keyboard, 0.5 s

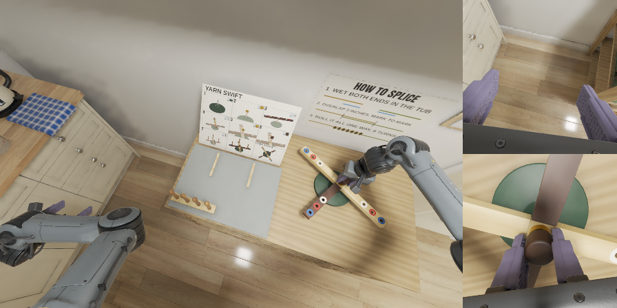R 466 778 245, 0 100 0, -91 0 41, 31. L -593 762 132, 3 74 67, 97 13 -18, 94. Camera 889, 0 90 43, 100 0 0

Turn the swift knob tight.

R> e46 x31
